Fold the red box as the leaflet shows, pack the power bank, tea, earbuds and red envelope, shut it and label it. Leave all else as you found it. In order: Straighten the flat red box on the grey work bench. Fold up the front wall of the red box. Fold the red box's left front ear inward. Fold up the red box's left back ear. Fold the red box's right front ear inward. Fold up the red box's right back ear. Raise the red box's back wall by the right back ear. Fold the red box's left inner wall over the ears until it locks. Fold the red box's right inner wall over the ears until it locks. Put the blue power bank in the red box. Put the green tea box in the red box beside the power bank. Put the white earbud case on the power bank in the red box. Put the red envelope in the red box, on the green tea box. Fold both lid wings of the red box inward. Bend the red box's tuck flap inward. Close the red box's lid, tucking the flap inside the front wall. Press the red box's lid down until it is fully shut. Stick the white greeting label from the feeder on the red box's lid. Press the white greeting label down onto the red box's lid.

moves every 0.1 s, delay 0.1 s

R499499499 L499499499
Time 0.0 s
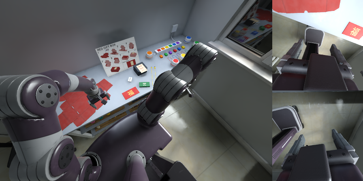C559 R584679345500600500577500564094e560560324 L438654317500600500577500563094e441543273

B501504498
B503514493
B505528486
L496500497 B508541481
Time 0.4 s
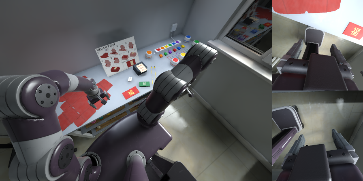C559 R583680345499600499577501564094e559560323 L437654316499600500577501563094e440542272

B510551476
B512557473
B512559472
B512558472
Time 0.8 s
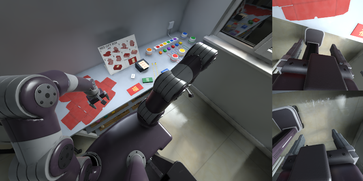C559 R584679345500600500577500564094e562560326 L438654317500600500577500563094e444542274

B511552474
B509543479
B506533484
B503519491
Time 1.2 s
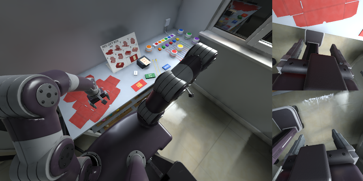C559 R585679346500600500577500564094e562560326 L439654317500600500577500563094e444543275

hold
hold
R503501501
hold
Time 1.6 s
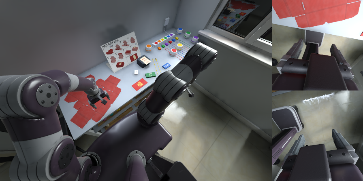C559 R584680346500600500577501564094e560560324 L438654317500600500577500563094e441543273

hold
hold
hold
hold
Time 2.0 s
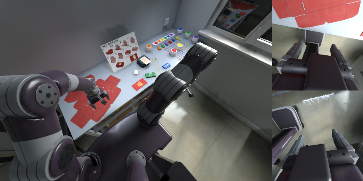C559 R584679346500600500577500564094e560560324 L438654317500600500577500563094e441543273

R474496506500490500460 L481502497500516500460
R446492511500480500460 L460504495500533500460
R434490513500477500460 L450506494500539500460
R434490513500477500460 L450506494500540500460
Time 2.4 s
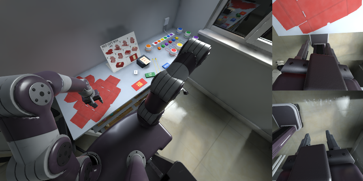C559 R569677349500600499564500577054e552557326 L427655315500600500593500536054e436543273

R437491513500476501460 L453505494500539500460
R438491513501476501483 L454504494501539501483
R437491513501476501500 L453504494501540501500
R436491512500477501500 L456505493500537501500
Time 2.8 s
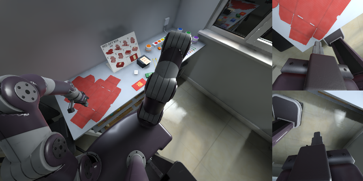C559 R543674354501600500533500594000e536552329 L408658313501600500598499478000e426546273

R435490513500476502500 L472503495500523501500
R435490513500476502500 L490501498500509501500
R437491513500477502500 L499499499
R437491513500477502500
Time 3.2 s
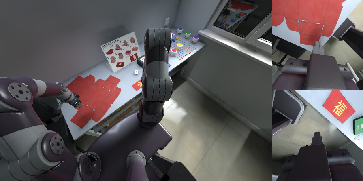C559 R516670360501600500498501600000e519549331 L398659312500600500587499451000e420548273

R436490512500476502500
R435490513500476501500
R436490513500476501500
R436490513500477502500
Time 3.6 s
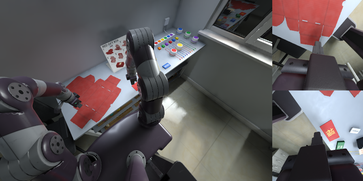C559 R489666366502600500464501593000e503550331 L398659312500600500587500452000e420548273

R436490513500476502500
R437491513501476502500
R437491513501476502500
R437490513500477501500
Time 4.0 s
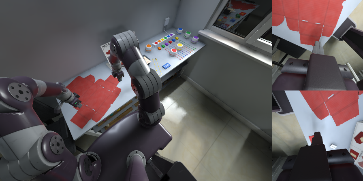C559 R461663372501600500434501575000e490554332 L398659312500600500587500452000e420548273

R436490513500477501500 L500499499
R441491512500478501500
R464494507500486501500
R487497502
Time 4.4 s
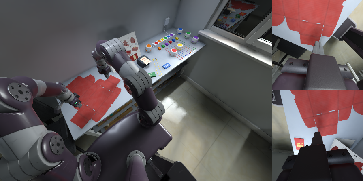C559 R436659377501600499413501550000e476562334 L399659312500600500587500452000e420548273

hold
R501499499501500501500
hold
hold
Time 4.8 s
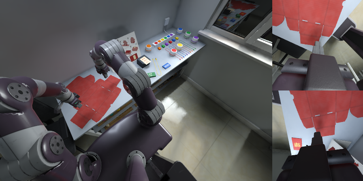C559 R435659377500600500412500548000e475564334 L398659312500600500587500452000e420548273

L500500499
R500503499e500505501 L500503499e499504501
R501509499e500511501 L501509499e499510501
R501516499e500517501 L501516499e499517501
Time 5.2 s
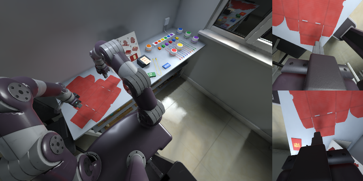C559 R435659377500600500412500548000e475563334 L398659312500600500587500452000e420547273

R500521499e499522502 L500522499e499521502
R500524499e499523502 L500524499e498523503
R501520499e499521501 L501520499e499520501
R501517499e500519501 L501517499e500519500
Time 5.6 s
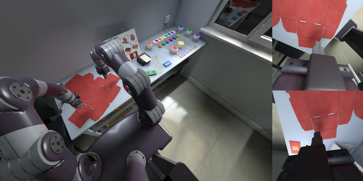C559 R435661377500600500412500548000e474564335 L398661311500600500587500452000e419548274

R501517499e500520501 L501517499e500520500
R501518499e500521501 L500519499e499521501
R500518499e500521501 L500519500e499520501
R500518499e499520501 L500518500e500520501
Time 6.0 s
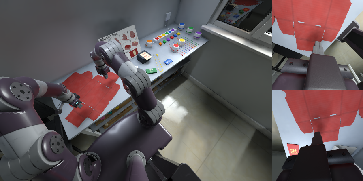C559 R435661377500600500412500548000e474563335 L398661311500600500587500452000e419548274

R500518499e499520501 L501518499e500520500
R501518499e500520501 L501517499e500519500
R501518499e500520501 L501518499e500519500
R500515500e500519500 L500516499e500518500
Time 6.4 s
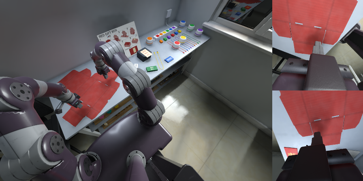C559 R435661377500600500412500548000e474563335 L398661312500600500587500452000e420548274

R501511499e501517499 L500511499e501516497
R501504499
L501500499
hold
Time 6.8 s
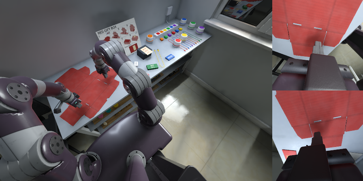C559 R435659377500600500412500548000e475563334 L398658311500600500587500452000e420548273

hold
hold
R500502499 L500501499
R502512500 L502510500
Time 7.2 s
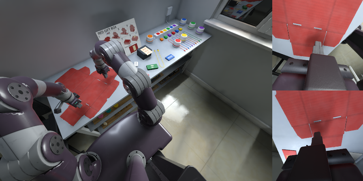C559 R435659377500600500412500548000e475564334 L398659311500600500587500452000e420548273

R503523501 L503520500
R503528502 L503525501
R503526502 L503523501
R503518501 L502515499
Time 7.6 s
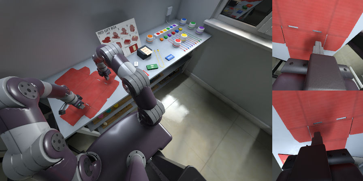C559 R436669378500600500412500548000e473568337 L399668312500600499587500452000e418552277

R502509499 L501508498501499500500
R501504499 L501504499
R500504499 L501503499
R500504499 L500504499
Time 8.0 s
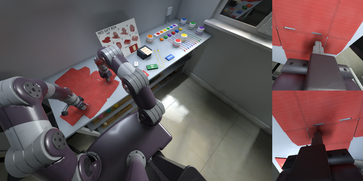C559 R436674378500600500412500548000e473572338 L400672312500600500588500452000e417555279

R500504499 L500504500
R500504499 L500503500
R500505499 L500503499
L500503499
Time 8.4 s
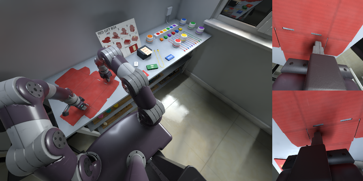C559 R436675378500600500412500548000e472573339 L399674312500600500588500452000e417556281

hold
hold
R502505498 L500503499500501500500
R505505495499501500500 L500504497499502500500
R512505487499504500500 L500504493499505500500
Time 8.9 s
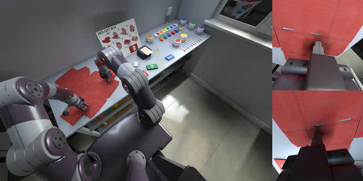C559 R436675378499600500413499548000e472573339 L399674312500600500588500452000e416557281

R519505478499508500500 L500504489500507500500
R523505472499509499500 L500504486500509500500
R523505469499510499500 L500504485499510500500
R522505470499510499500 L500504487499510500500
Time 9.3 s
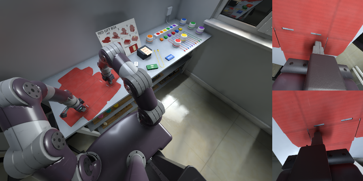C559 R443674370499600501418498558000e475567335 L399674309500600501582501442000e416556279

R522506470498510499500 L500504488499510500500
R521506470498510499500 L499504488499510500500
R520506470498510498500 L498504489500510499500
R519506471498510498500 L498504491499510500500
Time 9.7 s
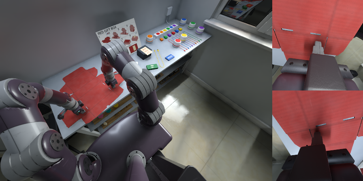C559 R450674360498600501428498569000e479560330 L399674305500600500572500431000e415555278

R518506472498510499500 L497504493499510500500
R516506473498510499500 L496504496499510500500
R514506475498510498500 L496504497500509500500
R509506483 L497504498500506500500
